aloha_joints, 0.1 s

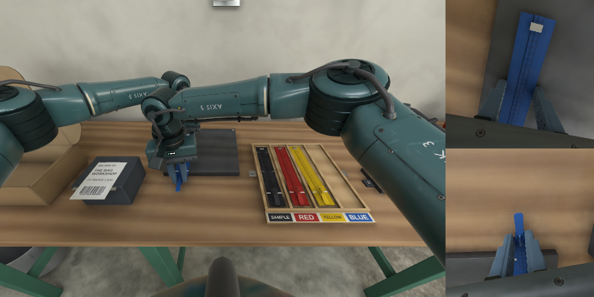R joints 104 -8 -104 73 -72 79 -114, 428 118 836, -1 0 -100, -19 98 0, 16. L joints 97 21 -101 66 -81 85 47, 573 126 830, 1 1 -100, 5 -100 -1, 39. Torso joints 253. Base. Head 0 39. Camera 115 0 1192, 78 0 -63, 0 -100 0
[1.700, 0.361, -1.771, 1.160, -1.410, 1.482, 0.826, 0.36, 1.807, -0.143, -1.818, 1.267, -1.251, 1.385, -1.981, 0.15, 0.253, 0.000, 0.000, 0.000, -0.001, 0.681]

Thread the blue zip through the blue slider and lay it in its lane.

[1.709, 0.394, -1.777, 1.245, -1.408, 1.477, 0.873, 0.31, 1.808, -0.142, -1.817, 1.270, -1.252, 1.384, -1.978, 0.09, 0.253, 0.000, 0.000, 0.000, 0.001, 0.679]
